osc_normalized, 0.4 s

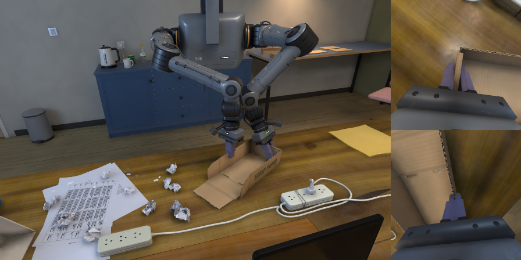R 480 53 61, 3 -1 -100, -72 -69 -2, 2. L 453 238 31, 30 39 -87, 68 -72 -9, 16. Base. Camera 1355 -56 624, -89 -3 -45, -2 100 -4

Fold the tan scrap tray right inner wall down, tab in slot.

[0.001, 0.005, 0.000, 0.040, 0.032, 0.003, 1.00, -0.006, 0.006, -0.013, 0.044, 0.038, -0.003, 0.99, 0.000, 0.000, 0.000]
